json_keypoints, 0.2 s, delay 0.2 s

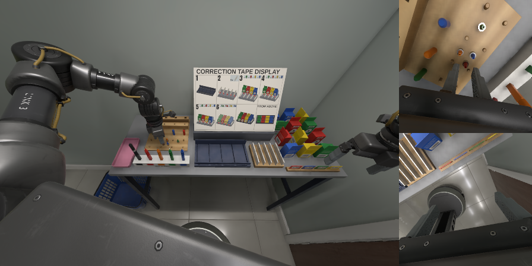R 445 -385 210, 0 0 -100, 0 -100 0, 110. L 481 326 54, 0 0 -100, -82 -58 0, 25. Camera 125 21 597, 63 18 -76, 27 -96 0
{"right": {"points": [445.0, -385.2, 330.4, 445.1, -320.2, 210.4, 445.0, -450.2, 210.4]}, "left": {"points": [480.4, 325.9, 173.6, 462.1, 312.4, 53.6, 499.2, 338.7, 53.6]}}

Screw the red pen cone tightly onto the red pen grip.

{"right": {"points": [445.2, -385.1, 330.3, 445.3, -320.1, 210.3, 445.1, -450.1, 210.4]}, "left": {"points": [480.3, 325.6, 144.0, 462.1, 312.2, 24.0, 499.1, 338.5, 24.0]}}
